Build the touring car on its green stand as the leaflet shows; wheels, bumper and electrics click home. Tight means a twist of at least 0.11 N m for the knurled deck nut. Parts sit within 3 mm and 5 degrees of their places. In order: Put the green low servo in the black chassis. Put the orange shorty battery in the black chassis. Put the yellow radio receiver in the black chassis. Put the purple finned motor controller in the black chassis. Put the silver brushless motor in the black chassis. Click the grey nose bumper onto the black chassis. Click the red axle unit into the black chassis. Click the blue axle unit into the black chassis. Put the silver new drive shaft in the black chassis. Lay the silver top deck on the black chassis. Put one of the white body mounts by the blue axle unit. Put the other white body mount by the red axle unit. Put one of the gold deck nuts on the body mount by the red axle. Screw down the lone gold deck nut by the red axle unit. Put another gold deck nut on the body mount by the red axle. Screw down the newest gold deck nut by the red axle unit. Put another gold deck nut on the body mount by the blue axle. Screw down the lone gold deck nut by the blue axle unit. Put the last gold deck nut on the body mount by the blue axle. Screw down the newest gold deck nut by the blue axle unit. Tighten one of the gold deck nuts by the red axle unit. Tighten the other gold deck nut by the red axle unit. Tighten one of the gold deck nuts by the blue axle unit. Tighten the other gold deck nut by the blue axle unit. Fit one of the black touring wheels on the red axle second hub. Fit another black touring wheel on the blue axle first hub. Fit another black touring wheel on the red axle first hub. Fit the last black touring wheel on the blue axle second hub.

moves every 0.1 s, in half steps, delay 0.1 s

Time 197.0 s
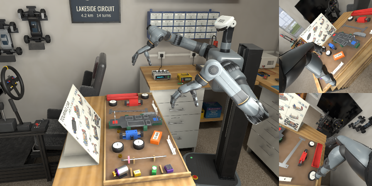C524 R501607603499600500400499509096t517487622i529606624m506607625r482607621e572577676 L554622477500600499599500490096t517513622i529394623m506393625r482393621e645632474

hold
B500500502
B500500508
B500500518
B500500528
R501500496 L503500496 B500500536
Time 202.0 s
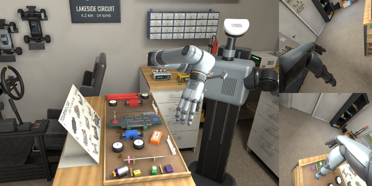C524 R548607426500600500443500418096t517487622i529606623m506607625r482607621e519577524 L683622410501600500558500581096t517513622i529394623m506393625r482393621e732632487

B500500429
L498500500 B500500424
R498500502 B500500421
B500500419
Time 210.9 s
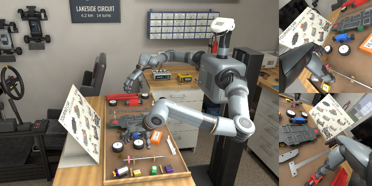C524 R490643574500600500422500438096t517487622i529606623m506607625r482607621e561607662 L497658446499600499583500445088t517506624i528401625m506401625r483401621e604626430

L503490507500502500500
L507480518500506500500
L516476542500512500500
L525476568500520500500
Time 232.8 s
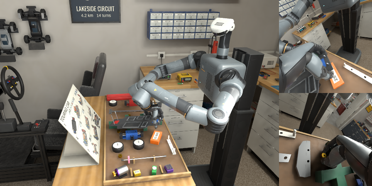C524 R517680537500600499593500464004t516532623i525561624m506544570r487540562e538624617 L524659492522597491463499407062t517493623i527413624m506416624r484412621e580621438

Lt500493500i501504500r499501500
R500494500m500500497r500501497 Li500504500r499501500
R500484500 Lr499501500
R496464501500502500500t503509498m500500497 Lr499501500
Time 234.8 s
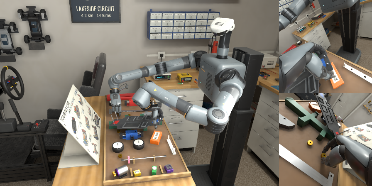C524 R462680552500600500515500401004t516532623i525561624m506545564r487542557e535617609 L524659492522597491463499407063t517494623i527413624m506416624r484412621e580621438

hold
hold
hold
hold
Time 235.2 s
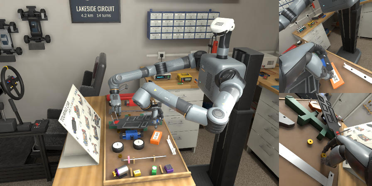C524 R462681551499600500516500401004t516532623i525561624m506545564r487542557e535617608 L524659492522597491463500407063t517494623i527413624m506416624r484412621e580621438

Rt502507498i499493498m500500499r500501499
Rt501502499i500498499m500500499r500501500
Rt500499500i500501500m500500501r500499500
Rt500499500i500501500m500500501r500499501
Rt500498500i500502500
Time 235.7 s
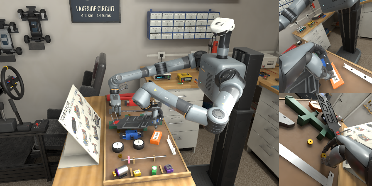C524 R462681551499600500516501401006t516531623i525562624m506545564r486543557e535617608 L524659492522597491463500407063t517494623i527413624m506416624r484412621e580621438

Rt500498500i500502500
Rt500496500i500504500
Rt500496500i500503500m500500502r500500502
Rm500499505r500499505
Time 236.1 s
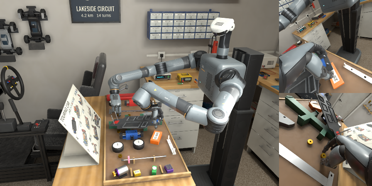C524 R462681551499600500516501401009t516529623i525565624m506545564r487542557e535617608 L524659492522597491463500407063t517494623i527413624m506416624r484412621e580621438

Ri500501500m500499507r500498506
Rm500499507r500499505
Rm500500505r500500504
Ri500501500m500500503r500500503
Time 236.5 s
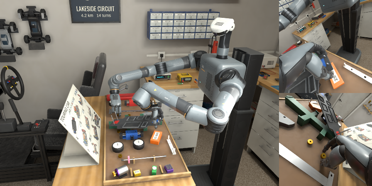C524 R462681551499600500516501401013t516526623i525567624m506543571r487540563e535617608 L524659492522597491463500407063t517494623i527413624m506416624r484412621e580621438

Rm500500502
hold
R500496500r500500501 L502500502
R500486500 L504502511500494500500
R502470502 L508504522500490502500
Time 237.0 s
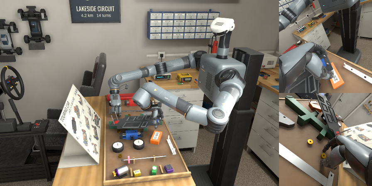C524 R462681551499600500516501401013t516526623i525568624m506543575r487540566e535617608 L524659492522597491463500407063t517494623i527413624m506416624r484412621e580621438

R509450516 L513506537499486504500
R516436534 L515508548499480504500
R529426559 L514508554499478504500
R541424582498500498500e525478609 L512508553499478504500
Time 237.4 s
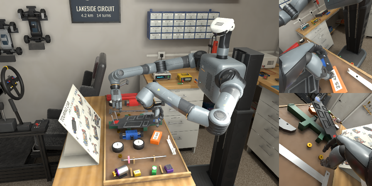C524 R463671555499600501515501401013t516526623i525568624m506543575r487540567e536615617 L526660499521598492473498404063t517494623i527413624m506416624r484412621e582623437

R548428595e535474611 L511510555499480504500
R550434596e541474600 L507510555499480504500
R544450584 L505510554499478504500
R535468568 L502510551499478506500
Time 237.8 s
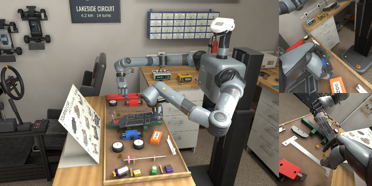C524 R473655574498600500515500401013t516526623i525568624m506543575r487540567e543610640 L528663511518598494488496401063t517494623i527413624m506416624r484412621e583625437

R521494545 L500512551499480506500
R510510522 L498514551499480506500
R503512507 L496518550499480506500
L495522544498482508500t500494500i500504501r499501500
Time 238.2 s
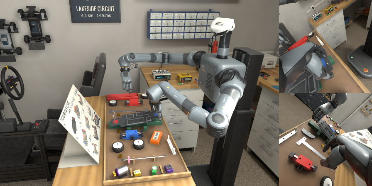C524 R478652584499600500515500401013t516526623i525568624m506543575r487540567e549609649 L528665523515599495504495400063t517494623i527413624m506416624r484412621e582628439

L498522528498490510500
L502520511498496510500
L504514503t500490500i500507500r499502500
Lt500485500i500509500m500502500r499502500
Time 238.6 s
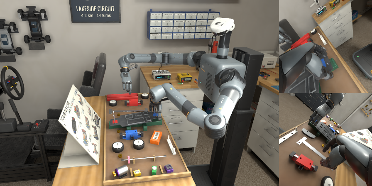C524 R478653584499600500515500401013t516526623i525568624m506543575r487540567e549609649 L527670529509599495513494401063t517494623i527413625m506416624r484412621e582631441

Lt501484500i500510500r499502500
L500500498500500502500t501485500i500508500r499502500
Lt501487500i500508500r499502500
L500498500t501488500i500507500r499502500
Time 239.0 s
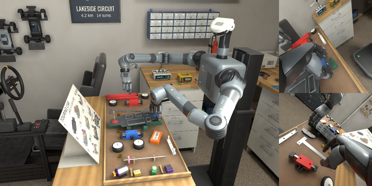C524 R478653584500600500515500401013t516526623i525568624m506543575r487540567e548609649 L527671529507600495513494401061t517493624i527413625m506417624r484412621e583631440

Li500507500r499502500
Li500507500r499502500
L500500500t501487499i500508500r499502500
L501504506502498502500
L500510512501494506500
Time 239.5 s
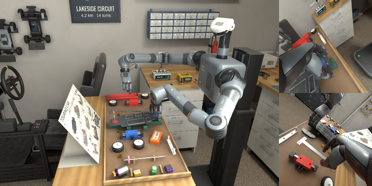C524 R478653584500600500515500401013t516526623i525568624m506543575r487540567e548609649 L527671529507600495513494401061t517493624i527414625m506417624r484412621e583631441

L500514512502494509500t501488500i500507500r499502500
L501516506504498509500t501491500i500505500m500499500r499501500
L502518500506500509500t501493500i500504500r499501500
L500518498506500511500t501494500i500503500r499501500
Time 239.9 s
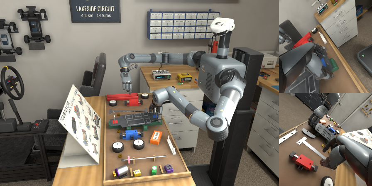C524 R478653584500600500515500401013t516526623i525568624m506543575r487540567e548609649 L527674531501600497516497401062t517493623i527413624m506416624r484412621e584633441

L501512494t500495500i500503500m500499500r499501500
L502506490501504504500t500494500r499501500
L500504490500506500500t500493500i500504500r499501500
L500502490t501492500r499501500
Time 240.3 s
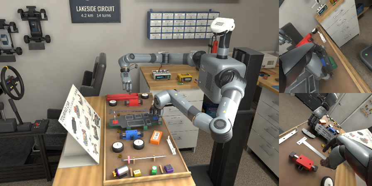C524 R478653584499600500515500401013t516526623i525568624m506543575r487540567e549609649 L527677530496600500514500401063t517494623i527413624m506415624r484412621e588634439

L501502494496502499500t501491500i500505500m500501500r499502500
L500504498492500498500r499502500
L500504502492500498500t500492500r499502500
L502502502496498499500t500493500r499501500
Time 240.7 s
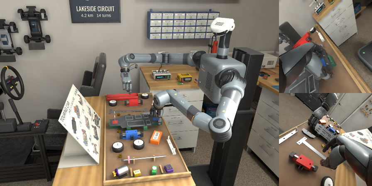C524 R478653584499600500515500401013t516526623i525568624m506543575r487540567e549609649 L527677529497600495513496401062t517493623i527413624m506416624r484412621e587633439

L505500503498498500500t500494500i500503500m500499500r499501500
L505500503t500495500r499501500
Lt501496501i500502501
hold
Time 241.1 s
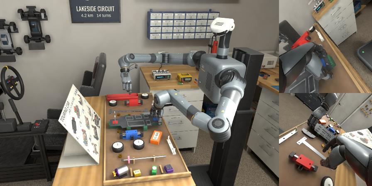C524 R478653584500600500515500401013t516526623i525568624m506543575r487540567e548609649 L528678529497600494514494401064t516494623i527413625m506415624r484412621e587634440

L500498500t502493500i500504500r499501500
Lt502488500i500507500m500502500r499502500
Lt502478498i499512500m500505500r500503500
Lt502469496i499517499m500507499r500505500
Lt502474497i499515499m500505499r500504500
Lt502481499i500511500m500501500r499503500
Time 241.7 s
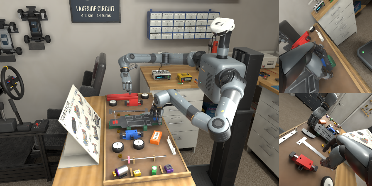C524 R478653584500600500515500401013t516526623i525568624m506543575r487540567e548609649 L528678529497600494514494401060t517492624i527414625m506418624r484412621e586634440

Lt501488500i500506501m500498501r499502500
Lt501491500i500504501m500497501r499501500
L500500498t501494500i500503500r499501500
Lt500498500i500502500m500501500r500501500
L500500500t500499500i500501500m500502499r500501500
Lt500501500i500499500m500500499r500499500
Lt500501500m500498500r500498500
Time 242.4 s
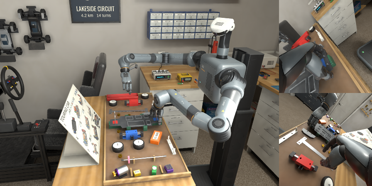C524 R478653584499600500515500401013t516526623i525568624m506543575r487540567e549609649 L528678529497600494514494401063t517495624i527413625m506417624r484412621e587634440

Lt500501500i500498500m500497500r500497500
Lt500504500i500495500m500492500r499494500
Lt500508500i501491500m500490500r499493500
Lt500508500i501494500r500496500
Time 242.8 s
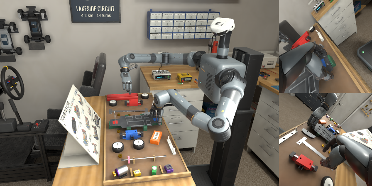C524 R478653584499600500515500401013t516526623i525568624m506543575r487540567e549609649 L528678529497600494514494401071t517498624i528409625m506412624r483407621e587634440

Lt500503500i500498500
Lt500499500m500498500
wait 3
L500486500
L500470500
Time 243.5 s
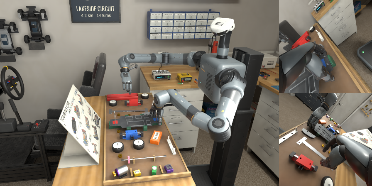C524 R478653584499600500515500401013t516526623i525568624m506543575r487540567e548609649 L528678529497600494514494401080t517502624i528405625m506405624r483405621e587634440

L502444500
L502424500
L502412500
L500416498
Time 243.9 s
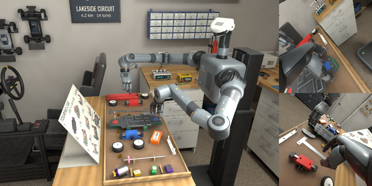C524 R478653584500600500515500401013t516526623i525568624m506543575r487540567e548609649 L528667529497600494514495401080t517502624i528405625m506405624r483405621e585630439

L497436485500496500500
L495458466500488498500
L493476433500476498500
L490490406502466498500e573464453
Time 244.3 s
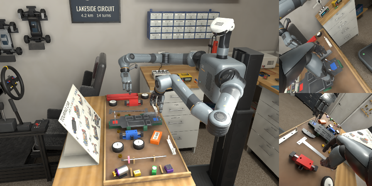C524 R478653584500600500515500401013t516526623i525568624m506543575r487540567e549609649 L527653526498600494518494402080t517502624i528405625m506405624r483405621e584624436

L488500387502460500500e589458453
L486506379502456500500e591456461
L484510378502456500500e590452469
L484514378502456500500e580446479
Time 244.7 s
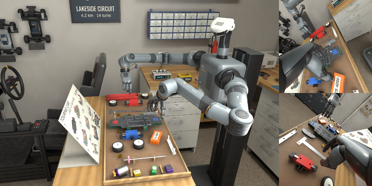C524 R478653584499600500515500401013t516526623i525568624m506543575r487540567e548609649 L525652503499600495545496411080t517502624i528405625m506405624r483405621e602615427

L484516378500456500500e575442484
L486516379500456500500e563448492
L486516377502456500500
L486520377502456500500
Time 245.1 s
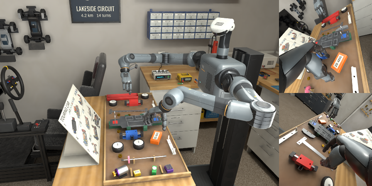C524 R478653584500600500515500401013t516526623i525568624m506543575r487540567e548609649 L521655477501600497572498430080t517502624i528405625m506405624r483405621e618604423

L486522379500454500500
L486524379500456500500
L485526381500456502500
L485530383500458502500
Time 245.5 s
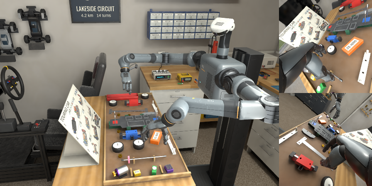C524 R478653584500600500515500401013t516526623i525568624m506543575r487540567e549609649 L518660450501600499590499457080t517502624i528405625m506405624r483405621e626600423

L488534398500462500500e504508499
L490536416500468500500
L494532448500480502500
L496526479
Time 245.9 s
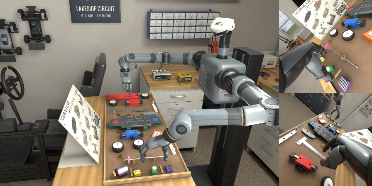C524 R478653584499600500515500401013t516526623i525568624m506543575r487540567e549609649 L515667428501600500599499484080t517502624i528405625m506405624r483405621e627602423

L499516496498498500500
hold
L500502500
hold
